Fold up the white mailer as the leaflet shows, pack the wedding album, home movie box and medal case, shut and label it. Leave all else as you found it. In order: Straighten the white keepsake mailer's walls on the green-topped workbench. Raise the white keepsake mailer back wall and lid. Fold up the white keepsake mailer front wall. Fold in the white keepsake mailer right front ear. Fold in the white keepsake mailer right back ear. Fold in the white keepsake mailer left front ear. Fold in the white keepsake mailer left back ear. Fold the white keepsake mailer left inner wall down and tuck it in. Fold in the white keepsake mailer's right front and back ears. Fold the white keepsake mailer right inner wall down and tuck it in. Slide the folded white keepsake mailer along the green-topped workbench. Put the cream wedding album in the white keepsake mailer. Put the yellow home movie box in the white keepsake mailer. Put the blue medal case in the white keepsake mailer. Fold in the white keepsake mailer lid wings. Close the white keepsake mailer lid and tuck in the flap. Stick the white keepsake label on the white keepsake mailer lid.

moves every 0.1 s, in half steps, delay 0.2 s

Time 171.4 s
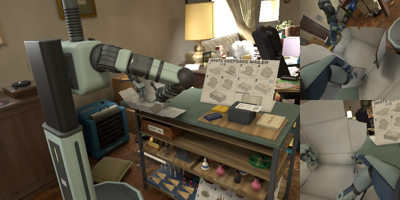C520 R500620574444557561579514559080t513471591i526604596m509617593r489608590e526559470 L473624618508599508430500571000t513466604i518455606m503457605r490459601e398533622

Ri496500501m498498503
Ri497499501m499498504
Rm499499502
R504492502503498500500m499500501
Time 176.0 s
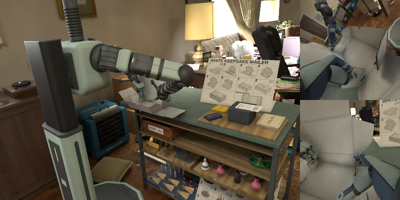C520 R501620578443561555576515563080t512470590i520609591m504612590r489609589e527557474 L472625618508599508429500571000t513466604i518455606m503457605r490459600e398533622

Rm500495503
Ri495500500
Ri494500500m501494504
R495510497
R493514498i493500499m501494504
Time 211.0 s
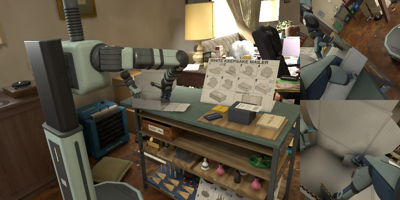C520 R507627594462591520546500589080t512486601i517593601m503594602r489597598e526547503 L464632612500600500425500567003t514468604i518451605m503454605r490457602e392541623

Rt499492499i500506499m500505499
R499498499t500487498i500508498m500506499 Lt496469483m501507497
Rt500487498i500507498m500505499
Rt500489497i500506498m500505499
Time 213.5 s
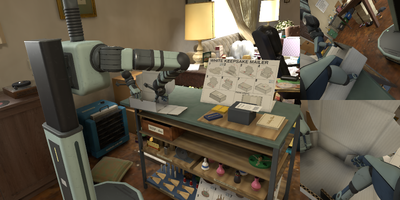C520 R500627588467591527562500579080t512485600i518595601m503595602r489597598e527549499 L463632613500600500439500579003t513468604i518451605m504454605r490457602e396540622

R481498476500516500500 L496502498500518500500
R489498485500510500500 L496512498500512500500
R495500494 L496522498
R497500500 L496522498
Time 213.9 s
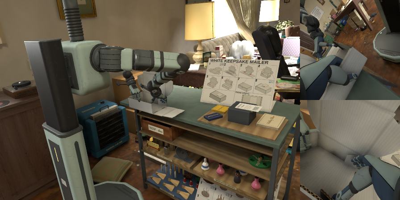C520 R497627584470590531571500570080t512485600i518595601m503595602r489597598e527550498 L462632613500600500449500586003t513468604i518451605m504454605r490457602e400539621

L496522498500500503500t504467482i499519491m500508496r500503499
hold
hold
hold
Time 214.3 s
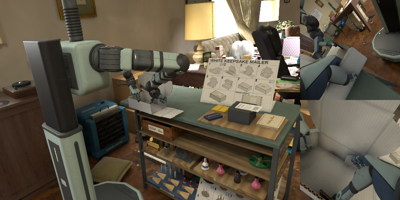C520 R496627583471590531572500569080t512485600i517595601m503596602r489597598e527550498 L463633613501600500451500587003t514468604i517452605m504454604r490457601e401540621

hold
R501502501
hold
R501502501
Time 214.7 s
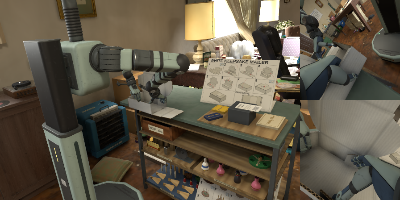C520 R496627583471590531572499569080t512484600i518595601m503596602r489597598e527550498 L463633613501600500452500587002t514468604i514452605m503454604r489458601e401540621

hold
hold
Rt500511505i500482505m500483504r500477504
Rt501526506i500476505m500478503r500475504
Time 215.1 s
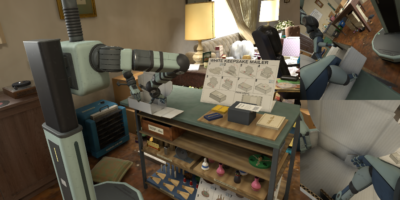C520 R496627583471590531572500569080t512484600i518595601m503596602r489597598e527550499 L463633613501600500452500588002t514468604i514452605m503454604r489458601e401540621

Rt501536504i500474503m501478502
Rt502539498i500478500m501485499
Rt502527496
Rt502521492i500485497m500488499r500498500
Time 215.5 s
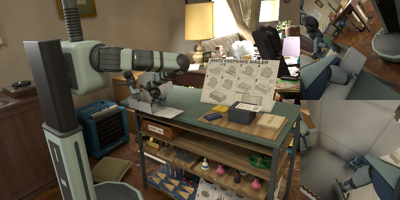C520 R496627583471590531572500569044t513514606i517568606m504573605r489573602e527550499 L463633613501600500452500588002t514468604i514452605m503454604r489458601e401540621

R500494500t502519490i500481494m500480498r500495500
R503464500i500484495r500491500
R507434496501498499500t501509496i499489497m500487498r500490500
R514428482509492498500t501508496i499488496m500492498r500489500e518466449
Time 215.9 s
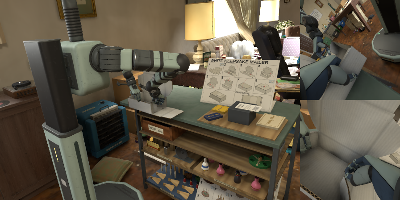C520 R496626583471590531572500569000t515542597i518548602m504554603r489569602e527550498 L463633613501600500452500588002t514468604i514452605m503454604r489458601e401540621

R520440466517488498500t501509495i499487495m500494499r500489500
R519464464518490500500t499485507i501505502m500505503r500499500
R510486481t499490505i500503501m500505503r500499500
R502500496503498500500t499487506i501503502m500506503r500496500
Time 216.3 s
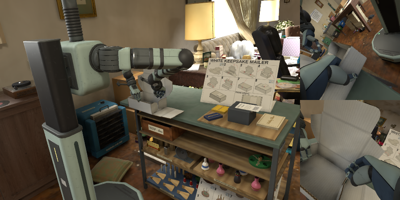C520 R500612578470588537568492573000t514542598i517547603m504545602r489556603e530544488 L463633613501600500452500588002t514468604i514452605m503454604r489458601e401540621

Rm500502501r500494500
hold
R500500500 L500500500500500500500
hold
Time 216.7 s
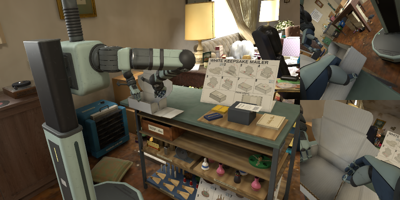C520 R500612577470587539567490574009t512529605i518551606m504551605r489552603e530544483 L463633613501600500452500588002t514468604i514452605m503454604r489458601e401540621

hold
hold
hold
R504494483507496499500
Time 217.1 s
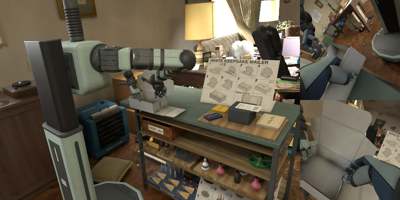C520 R500612577470587539567491574010t512528605i518551606m504551605r489551603e530544482 L463632613501600500452500588002t515467604i514451605m503454605r489458601e401539621

R510490467517492498500
R517492453523488496500
R521496446526488496500
R525502440527494494500
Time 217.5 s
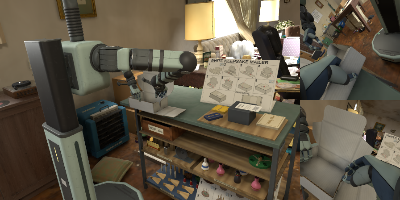C520 R502610573469584544564484575010t512528605i518551606m504551605r489551603e530545476 L463632613501600500452500588002t515467604i514451605m503454605r489458601e401539621

R522508437529500493500
R517512444525510491500
R511514452517520492500
R505516463512526495500
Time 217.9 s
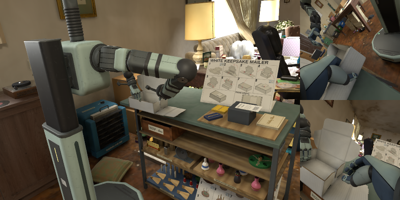C520 R507611560471576559560467573010t512528605i518551606m504551605r489551603e526548459 L463632613501600500452500588002t515467604i514451605m503454605r489458601e401539621

R503516470509530495500
R500516476506530495500
R497516481504530496500
R495514483503530497500
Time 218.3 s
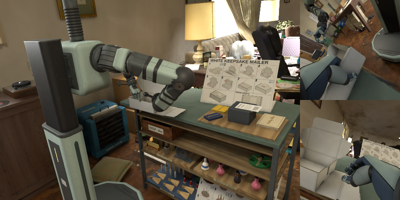C520 R509614554485572568570459559010t512528605i518551606m504551605r489551603e524555456 L463632613501600500452500588002t515467604i514451605m503454605r489458601e401539621

R495514486500530497500e476566521 Lt502469483i503520491r501503499
R495512488500530497500e465574515
R492514488500530497500e452582506
R492512491500530497500e432586483
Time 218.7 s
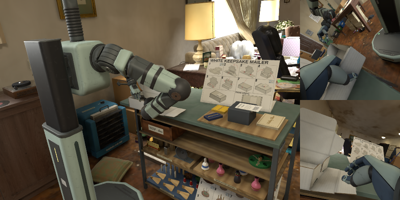C520 R509618550503571570581457540010t512528605i518551606m504551605r489551603e520567460 L463632613501600500452500588002t515467604i515451605m503454604r490458602e401539621

R492512491500530497500e411590470
R493512490500530497500e397586469
R493514490500528497500e392578478
R498510491499520499500e423548489
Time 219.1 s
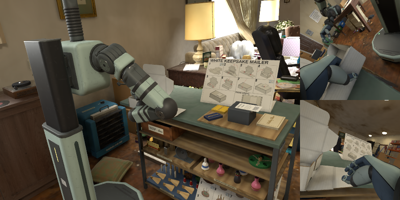C520 R508620548520571568587455522010t512528605i518551606m504551605r489551603e506585457 L463632613501600500452500588002t515467604i515451605m503454604r490458602e401539621

hold
hold
hold
hold
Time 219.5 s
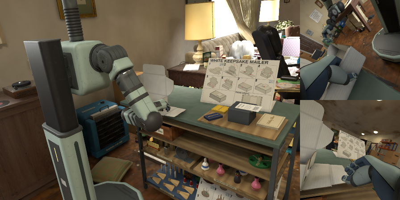C520 R508622546528571565588455512010t512528605i518551606m504551605r489551603e491596454 L463632613501600500452500588002t515467604i515451605m503454604r490458602e401539621

hold
R499498499
R497498497
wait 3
R493508493514508506500e474510491 L496502498500504500500
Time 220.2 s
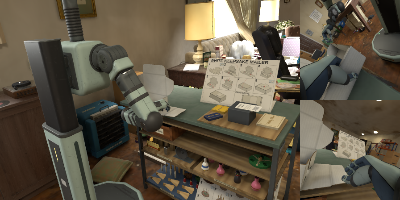C520 R508622546528571565588455512010t512528605i518551606m504551605r489551603e491596454 L463632613501600500452500588002t515467604i515451605m503454604r490458602e401539621

R489518488528516513500e449518482 L495502497500506500500
R484524485533518516500e437520478 L495502497500508500500
R484522485533518516500e437516481 L495502497500508500500
R487522485532516514500e434514484
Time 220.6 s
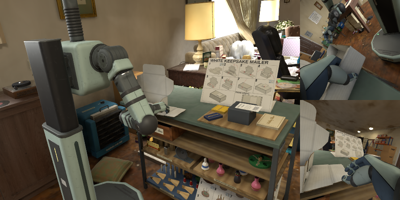C520 R507624545529564571591459500010t512528605i518551606m504551605r489551603e486598452 L463632613501600500455501589002t515467604i515451605m503454604r490459602e402539621

R488522487530516516500e431512486
R485524486530518516500e435512494 Lt500470483i501521490m501508495r500501499
R485524486530518516500e450510502
R485524486532516515500e461510508
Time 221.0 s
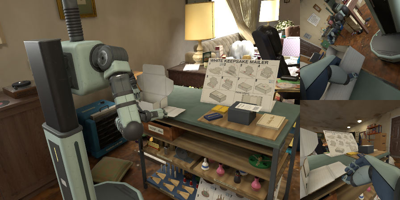C520 R504629542531550581594473480010t512528605i518551606m504551605r489551603e471601448 L463632612501600500457501590002t516467604i515450605m503455604r490459601e403539620

R488522487529516514500
R492512491519510510500
R496504496
Lt499470483i499522489m500508496
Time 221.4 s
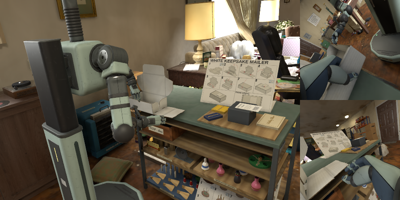C520 R502633540536536586593488466010t512528605i518551606m504551605r489551603e462603449 L463632612501600500457501590002t517467604i518450606m504454604r490459601e403539620

hold
Lt499476489i499517493m500506497
Lt499492497i501506498m500502499r500501500
Lt501500500i502499500m500500499r500499500
L499502499500498500500t501501500m500499500
Li501499500r500499500
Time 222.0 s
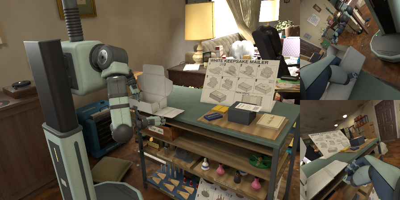C520 R502634539537534586593490464010t512528605i518551606m504551605r489551603e461603449 L462632612501600500457501590003t516468604i515450605m505454604r490459601e403539620

Lt500500499m500499500r500498500
Lt499502500i501497500m500497500r500496500
Lt498508499i500494499m500492500r500491500
Lt497512500i500490500m499489501r500487501
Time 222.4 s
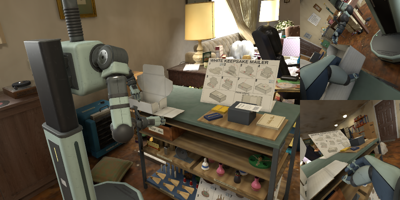C520 R502634539537534586593490464010t512528605i518551606m504551605r489551603e461603449 L462633612501600500457501590007t517470605i517448606m505453604r490458601e403539620

Lt497512500i500489500m499488501r500484501
L499496499500498500500t498511500i500490500m499488500r500489501
L499476499503486497500t498510500i500491500m500489500r500487500
L499452499507474493500t499511500i500490500m500489500r500489500
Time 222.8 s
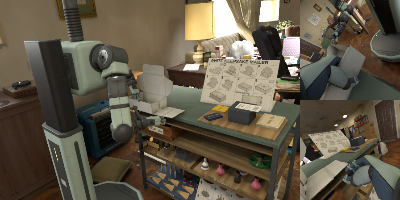C520 R502634539537534586593490464010t512528605i518551606m504551605r489551603e461603449 L462633612501600500457501590028t514480604i518438605m504441605r490444602e403539620

L499440496508468491500t499510500i500492500m500491500r500488500
L503440495506466492500
L513444491503466495500t500503500i500499500
L524448484500466497500
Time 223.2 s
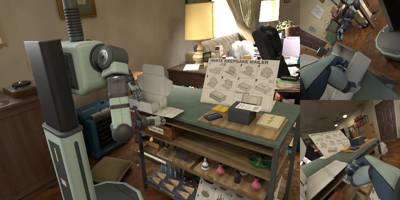C520 R502634539537534586593490464010t512528605i518551606m504551605r489551603e461603449 L462625612505600504443500582053t513493604i518426605m504428605r490429602e393534623

L541462474496468501500e504498499
L560482468490470504500e537510494
L566524465490478507500e561532491
L564556467491484505500
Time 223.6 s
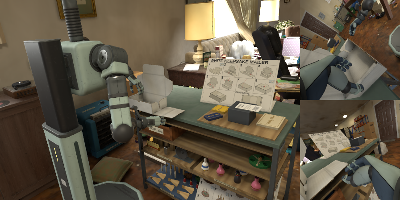C520 R502634539537534586593490464010t512528605i518551606m504551605r489551603e461603449 L468614609505600505424501565058t512496604i518425605m504425605r490425602e388531624

L553578472494488503500
L542582478497490500500
L522568488500494500500
L506542495
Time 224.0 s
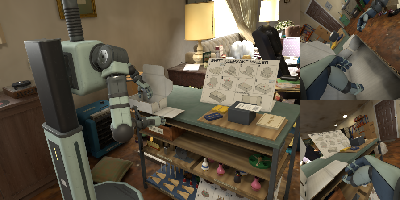C520 R502634539537534586593490464010t512528605i518551606m504551605r489551603e461603449 L481624602501600499416502554058t513496604i518425605m504425605r490425602e401539621

L499530499
L497528500501500499500
L494528500
Lt499497501
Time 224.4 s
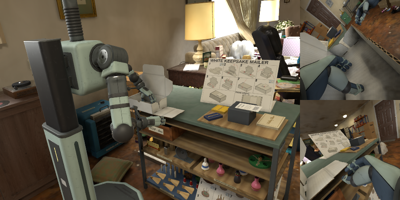C520 R502634539537534586593490464010t512528605i518551606m504551605r489551603e461603449 L484634601502600498414502552060t513498604i518425605m504426605r490425602e406546618

Lt499496501m500499501
Lt499495501
R504506504 Lt499494500
R516540515500496500500 L490530501t499493500i499498500m499498501
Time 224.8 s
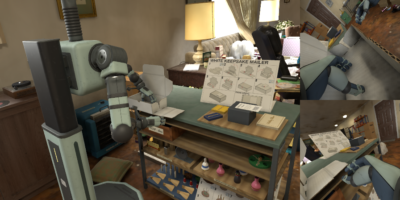C520 R502634539537534587593490464010t512528605i518551606m504551605r489551603e461603450 L485634601502600499414502552060t513499604i518427605m504426605r490425602e407547618

R531572526500492500500
R536556532 L490532501t498492501i499498500
R535522533 Lt499492501i500498500
R532502533 Lt499491501
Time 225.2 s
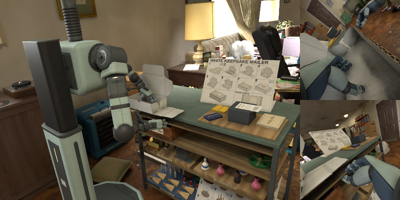C520 R505642542535534588594490467010t512528605i518551606m504551605r489551603e464604453 L485634601502600499414502552060t513499604i518426605m503426605r490425602e407547618

R531494531497498500500e529504520 Lt499490501i500497500
R522472518493488493500e547490490 L491532502
R513448502488476487500e560474459 Lt498489501m500498502
R506446497487470482500
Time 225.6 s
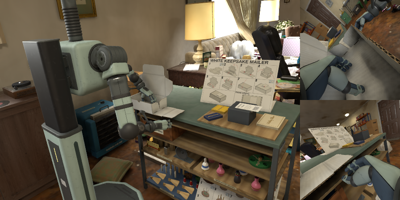C520 R511644548534534588594490468010t512528605i518551606m504551605r489551603e468605459 L485634601502600500414502552060t513499604i518426605m503426605r490425602e407547618

R504456499487468482500 Lt498488500i500497500
R501464501490468482500 Lt499492500i500503500m500500501
R503468503491468481500 Lt500486500i500508500m500503500
R501472504491468481500 Lt500477499i500513500m500505500
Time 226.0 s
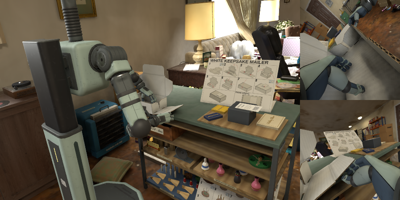C520 R513634548520539590596476488010t512528605i518550606m504551605r489551603e481599451 L485634601502600500414502552062t513499605i518424605m504426605r490425602e407547618

R500476506491468481500i499500499 Lt500477499
R500478506493468480500 Lt500481500i500509500m500503500
R500476508495468480500e539460484 Lt500485500i500506500m500501500
R498478510495468480500e536462486 Lt499488500i500504500m500499500
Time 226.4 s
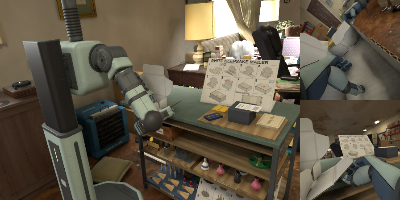C520 R512628549506543590593465510010t512528605i518551606m504551605r489551603e493590445 L485634601502600499414502552060t514500604i518426605m504427605r490425602e407547618

R498478510495468480500i501501501e537460491 Lt499491500i500502500
R498478510495468480500e536462495 Lt499492500m499498500
R498480510497468479500i501501501 Lt499494500i500501500
R498482513498468480500
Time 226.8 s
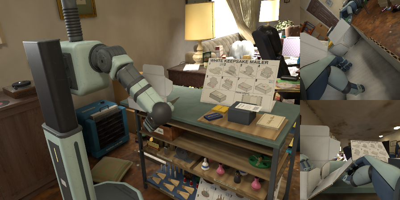C520 R511623550490547588580451535010t512528605i517550605m504551605r489551603e501582443 L485634601502600499414502551058t514498604i518427605m504429605r490425602e407547618

R499482514498468480500i500501500 Lt499495501i500500501m500498501
R498484515500468479500 Lt499496501
R496484514500468479500
R498486515500470479500 Li499499500
